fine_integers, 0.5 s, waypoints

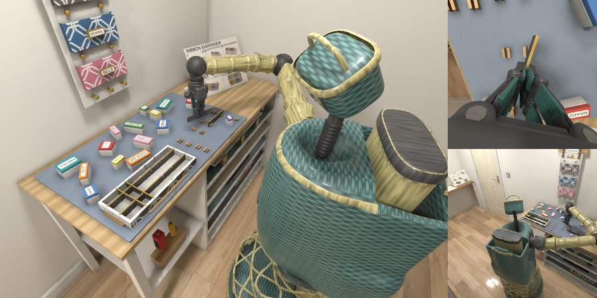R 570 -394 108, 0 -1 -100, 82 -58 0, 3. Base. Camera 195 574 768, 18 -73 -66, -96 -27 3
57031,-39368,10798,27857,14396,-37,334,0,0,0

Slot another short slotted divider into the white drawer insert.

59351,-18981,10839,30914,5875,12,0,-1,1,1
